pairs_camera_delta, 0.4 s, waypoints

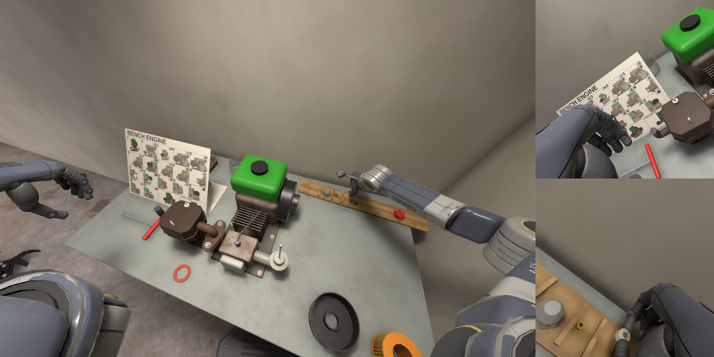R 363 57 784, 0 67 74, 32 -70 64, 3, tips 18 33 106, 18 59 108, 7 44 65, -10 41 58, -21 41 52. L -413 53 378, 1 68 73, -25 71 -66, 35, tips 15 -22 124, 21 -72 126, 4 -72 125, -13 -73 121, -28 -74 110. Base. Head 5 47. Camera 675, 0 -68 -73

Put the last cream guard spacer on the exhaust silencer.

R: position x=-55 y=-39 z=-68 rotation rx=-0.3 ry=-2.1 rz=-2.4 grip=-3 thumb thumb_x=+0 thumb_y=+2 thumb_z=-2 index index_x=+1 index_y=-4 index_z=-2 middle middle_x=+0 middle_y=+0 middle_z=+0 ring ring_x=+0 ring_y=+0 ring_z=+0 little little_x=+0 little_y=+1 little_z=+0 | L: position x=+0 y=+0 z=+0 thumb thumb_x=+0 thumb_y=+0 thumb_z=+1 index index_x=+0 index_y=+0 index_z=+0 middle middle_x=+0 middle_y=+0 middle_z=+0 ring ring_x=+0 ring_y=+0 ring_z=+0 little little_x=-1 little_y=+1 little_z=+0 | base forward=+0 left=+0 turn_left=+0.0
